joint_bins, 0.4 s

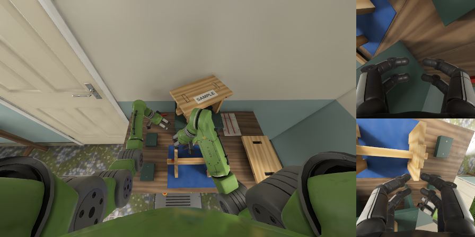R joints -23 -45 77 89 134 151 51, 340 -18 223, 0 28 -96, -13 95 27, 19, tips 19 -17 147, 18 18 147, -18 17 146, -18 -17 146. L joints 3 16 13 68 76 -122 -85, 542 80 79, -3 -55 -83, 62 64 -45, 24, tips 18 20 131, 18 -20 130, -18 -20 130, -18 20 130. Torso joints 776. Base. Camera 104 -1 830, 55 -1 -83, -1 -100 0

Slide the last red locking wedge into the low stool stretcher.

128 128 128 128 128 128 128 38 128 128 128 128 128 128 128 128 128 128 128 128 112 137 110 135 67 178 16 49 128 128 128 128 128 128 128 128 128 128 128 128 128 128 128 128
